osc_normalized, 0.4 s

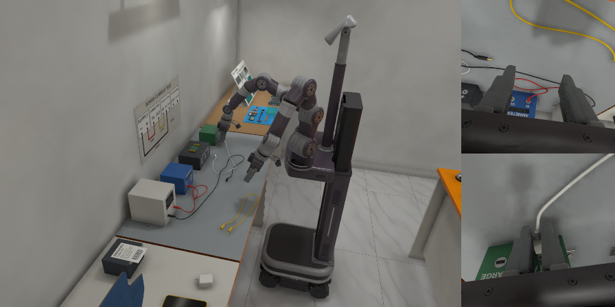R 572 -184 841, 17 0 -99, 1 100 0, 15. L 292 352 958, 42 0 -91, 0 100 -1, 59. Base. Camera 48 1699 1869, 21 -84 -50, -97 -25 2

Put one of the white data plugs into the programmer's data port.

[0.053, 0.001, 0.004, 0.000, 0.000, 0.000, 1.00, -0.005, 0.001, 0.001, 0.000, 0.000, 0.000, -0.25, 0.000, 0.000, 0.000]
